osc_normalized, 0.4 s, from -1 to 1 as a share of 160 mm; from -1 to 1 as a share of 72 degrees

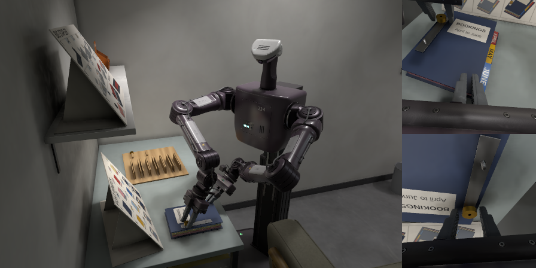R 548 -4 57, 46 -9 -88, 20 98 0, 36. L 370 -47 51, 77 -16 -61, -20 -98 0, 7. Base. Camera 1114 687 834, -63 -67 -40, -73 68 0

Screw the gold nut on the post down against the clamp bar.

[-0.003, 0.007, 0.007, 0.008, 0.128, 0.043, 0.35, 0.000, 0.000, 0.000, 0.000, 0.000, 0.000, 0.84, 0.000, 0.000, 0.000]
